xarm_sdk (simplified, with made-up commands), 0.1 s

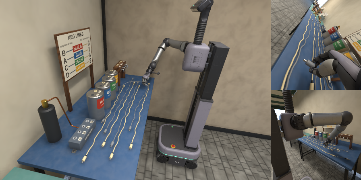R 438 -69 70, 12 5 -99, 46 88 10, 8, tips 11 30 105, 20 52 106, 5 49 105, -8 36 48. Base. Camera 310 1262 726, 14 -86 -48, -98 -19 5
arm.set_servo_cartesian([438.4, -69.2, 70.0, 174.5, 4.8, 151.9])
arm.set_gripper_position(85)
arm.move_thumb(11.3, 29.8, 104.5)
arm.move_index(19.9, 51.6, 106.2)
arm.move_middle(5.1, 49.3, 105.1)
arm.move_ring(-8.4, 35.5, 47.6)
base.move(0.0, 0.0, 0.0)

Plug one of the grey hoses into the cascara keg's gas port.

arm.set_servo_cartesian([447.6, -56.8, 134.7, 169.0, 9.2, 164.3])
arm.set_gripper_position(0)
arm.move_thumb(14.1, 47.4, 98.0)
arm.move_index(18.1, 40.6, 102.7)
arm.move_middle(5.3, 42.1, 101.6)
arm.move_ring(-8.3, 34.7, 48.2)
